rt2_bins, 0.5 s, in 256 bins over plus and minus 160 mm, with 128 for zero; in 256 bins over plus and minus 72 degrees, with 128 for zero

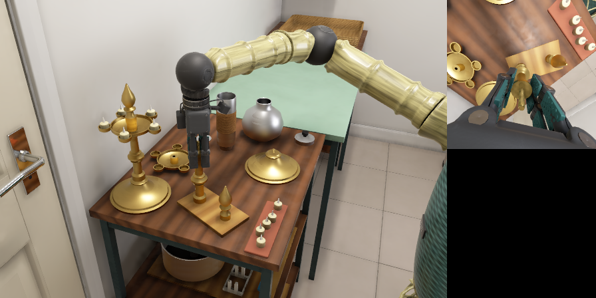R 754 18 153, -1 0 -100, -46 89 0, 30. Camera 412 822 727, 27 -80 -53, -95 -33 0

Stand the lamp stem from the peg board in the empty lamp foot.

0 128 128 142 128 128 128 210
